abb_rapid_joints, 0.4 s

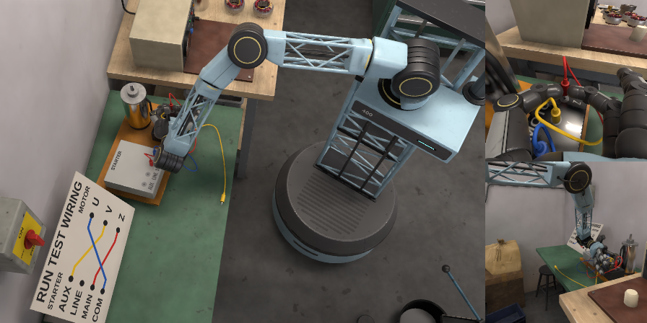R joints 67 85 36 74 77 -102 62, 378 -684 105, -77 -54 -33, -58 82 1, 6, tips 0 -17 159, 30 94 177, 0 12 161, -30 94 177. Torso joints 680. Base. Camera 1131 -17 1690, -40 -19 -90, -53 84 6
MoveAbsJ [66.7,84.9,35.8,73.6,76.7,-101.6,61.5], vmax, fine, tool0;
g_MoveTo 5.6;
Set_thumb [0.0,-17.2,159.2];
Set_index [30.3,94.0,176.8];
Set_middle [0.0,11.7,161.3];
Set_ring [-30.3,94.0,176.6];
Set_torso [680.2];
Set_base [0.0,0.0,0.0];

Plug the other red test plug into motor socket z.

MoveAbsJ [66.8,84.6,35.9,74.1,76.8,-101.5,61.7], vmax, fine, tool0;
g_MoveTo 0.0;
Set_thumb [0.0,-7.1,153.3];
Set_index [30.3,95.0,175.8];
Set_middle [0.0,-3.3,152.3];
Set_ring [-30.3,95.0,176.6];
Set_base [0.2,0.0,0.0];
